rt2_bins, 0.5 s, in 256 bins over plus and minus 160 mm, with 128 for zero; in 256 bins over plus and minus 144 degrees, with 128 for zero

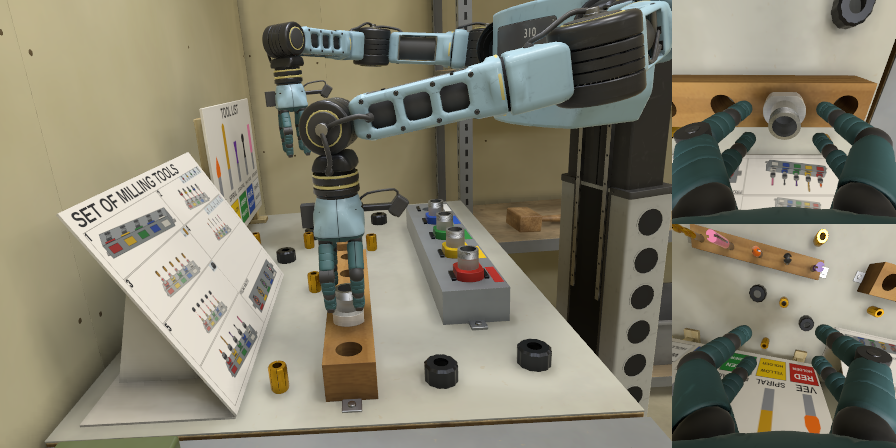R 562 -161 236, 0 0 -100, 0 100 0, 61, tips 19 -39 131, 19 38 132, -19 38 132, -19 -38 132. L 569 300 98, 0 0 -100, 24 97 0, 61, tips 18 39 131, 19 -38 131, -19 -39 131, -19 39 131. Base. Camera 681 896 376, -17 -94 -29, -98 20 -9

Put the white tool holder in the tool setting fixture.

0 128 128 128 128 128 128 117 128 128 128 128 128 128 128 128 128 128 128 128 127 128 126 128 128 128 121 128 125 128 128 130 128 128 130 128 128 126 128 128 128 128
